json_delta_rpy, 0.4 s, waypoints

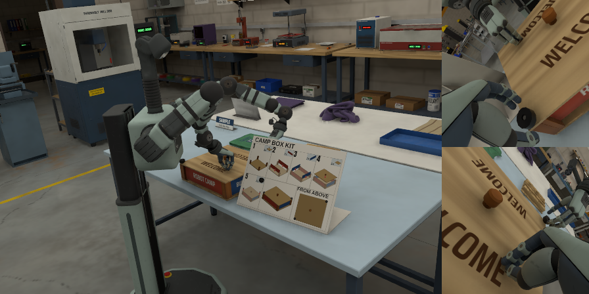R 318 75 905, 1 0 -100, 82 57 1, 0, tips 9 35 101, 19 39 104, 4 42 105, -9 35 51. L 527 163 921, 0 0 -100, 65 76 0, 46, tips 13 -10 104, 20 -69 105, 6 -68 105, -8 -34 56. Base. Camera 480 -1580 1613, -10 93 -34, 99 7 -10

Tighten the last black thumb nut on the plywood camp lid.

{"right": {"position": {"x": -0.8, "y": -0.7, "z": -2.6}, "rotation": {"roll": -0.1, "pitch": 0.2, "yaw": 0.0}, "thumb": {"thumb_x": -0.6, "thumb_y": 1.8, "thumb_z": -0.7}, "index": {"index_x": 1.3, "index_y": 0.4, "index_z": 0.2}, "middle": {"middle_x": 0.0, "middle_y": 1.3, "middle_z": 0.0}, "ring": {"ring_x": 0.0, "ring_y": 0.0, "ring_z": -0.4}}, "left": {"position": {"x": 0.2, "y": -0.7, "z": 0.9}, "rotation": {"roll": -0.1, "pitch": -0.1, "yaw": 47.9}, "grip": 0.57, "thumb": {"thumb_x": -0.2, "thumb_y": -0.7, "thumb_z": 0.1}, "index": {"index_x": -0.4, "index_y": -0.4, "index_z": -0.2}, "middle": {"middle_x": 0.0, "middle_y": -0.6, "middle_z": -0.2}, "ring": {"ring_x": 0.0, "ring_y": -0.1, "ring_z": -1.2}}, "base": {"forward": 0.0, "left": -0.1, "turn_left": 0.0}}
